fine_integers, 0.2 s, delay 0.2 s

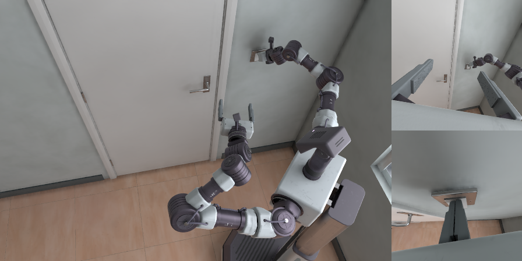R 573 -675 1209, 60 -45 -66, -60 -80 0, 0. L 413 -43 1543, 51 -85 -10, -85 -50 -14, 104. Camera 123 698 2555, 29 -46 -84, -84 -55 1
57348,-67481,120921,25185,-8287,11285,0,41263,-4251,154262,16502,-10912,16210,10400

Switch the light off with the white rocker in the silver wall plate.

57624,-67769,120885,25176,-8287,11299,12,41297,-4301,154254,16492,-10909,16220,10400
